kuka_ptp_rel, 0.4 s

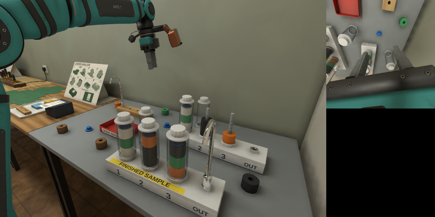R joints 1 9 74 -9 94 74, 753 -46 303, 3 -16 -99, 97 24 -1, 58. Camera 83 -430 396, 83 41 -37, 44 -90 -1

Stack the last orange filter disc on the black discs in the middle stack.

PTP_REL {A1 -7.57, A2 2.32, A3 -3.27, A4 -1.90, A5 -1.34, A6 -8.04}
